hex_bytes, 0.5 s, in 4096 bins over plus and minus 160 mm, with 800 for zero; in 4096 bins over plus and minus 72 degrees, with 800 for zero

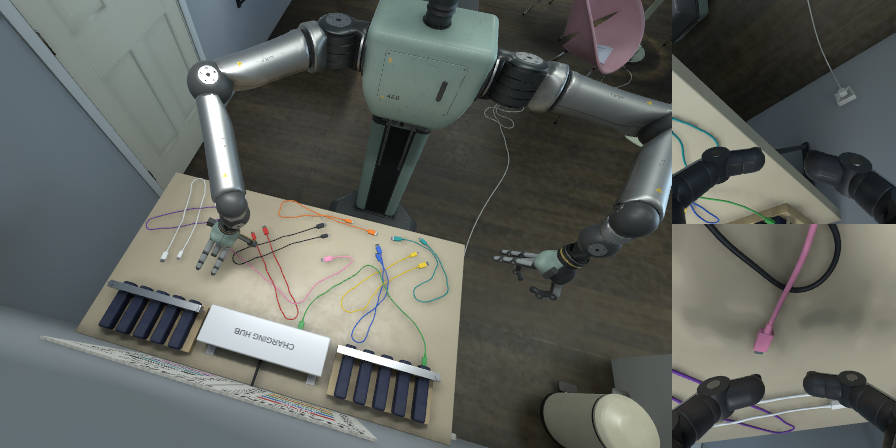R -330 919 405, -42 90 5, -25 -6 -97, 24, tips 0 -22 129, 23 100 132, 0 20 131, -23 102 130. L 574 829 251, -20 97 -15, 58 -1 -81, 25, tips 0 23 129, 23 -103 129, 0 -20 131, -23 -103 129. Base. Camera 966, 4 89 46, 100 -5 0

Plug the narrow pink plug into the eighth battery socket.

7E97FF84B8047F6808CED8008008008008008008008008008008008007FD7FC7FE800800800CC9800800800800800800800800800800800800800800800
